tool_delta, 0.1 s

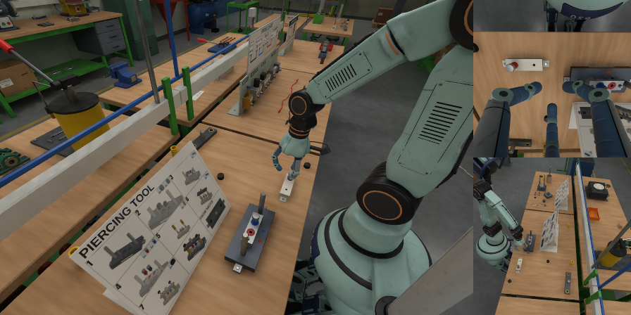R 194 524 540, -1 100 -1, -80 -2 -60, 39, tips 0 -27 146, 24 14 147, -24 14 147. Base. Camera 704, 2 66 75, 100 -4 0

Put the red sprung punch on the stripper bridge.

R488447499502500500503t500499500i501500500m499501500 B500500500
